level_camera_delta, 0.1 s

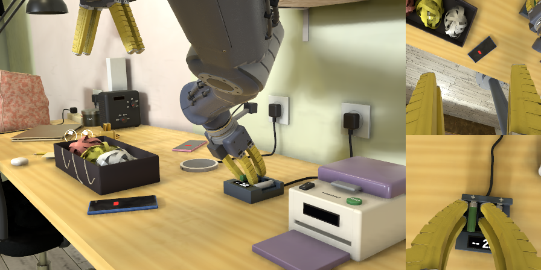R 104 300 976, 43 81 40, 59 8 -80, 20. L -204 10 951, 0 100 0, 91 0 -41, 110. Camera 337, -1 20 98, 100 3 0

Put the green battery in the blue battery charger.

R500500500500500500498 L500500500
